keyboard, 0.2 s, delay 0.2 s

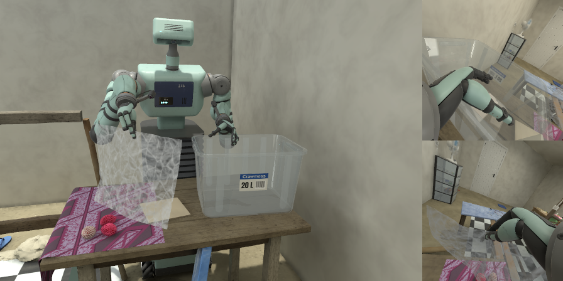R -227 195 826, 34 89 -30, -18 -25 -95, 0, tips 11 37 105, 14 44 106, 5 38 53. L 47 267 1100, -46 44 -77, -88 -15 44, 81, tips 13 10 103, 18 -89 104, 3 -89 105. Camera 1109, 0 24 97, 100 -2 0

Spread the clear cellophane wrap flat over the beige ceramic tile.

R> d11 f3 s11 i3 q7 l3
